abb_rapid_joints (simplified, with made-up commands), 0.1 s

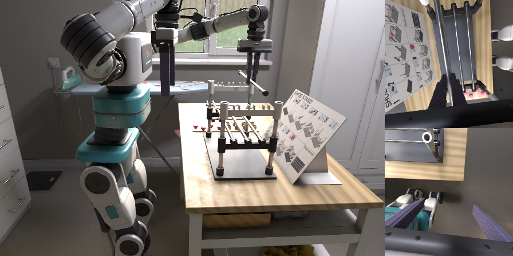R joints 140 70 -96 129 131 -110 66, 260 -279 366, 0 0 -100, 0 -100 0, 128. L joints 108 4 -91 48 104 -103 -39, 563 52 320, -1 1 -100, -99 -10 1, 12. Torso joints 389. Base. Camera 358 -1094 553, -3 93 -36, 100 4 2
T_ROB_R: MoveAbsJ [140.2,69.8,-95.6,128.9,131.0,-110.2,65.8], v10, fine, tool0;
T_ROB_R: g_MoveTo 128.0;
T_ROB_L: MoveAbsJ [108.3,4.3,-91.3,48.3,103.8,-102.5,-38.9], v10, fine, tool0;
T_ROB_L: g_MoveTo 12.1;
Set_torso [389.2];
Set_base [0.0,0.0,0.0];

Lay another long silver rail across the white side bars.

T_ROB_R: MoveAbsJ [140.2,69.8,-95.6,128.9,131.1,-110.1,65.8], v10, fine, tool0;
T_ROB_L: MoveAbsJ [107.4,-2.9,-91.4,40.5,103.1,-101.7,-39.7], v400, fine, tool0;
T_ROB_L: g_MoveTo 0.0;
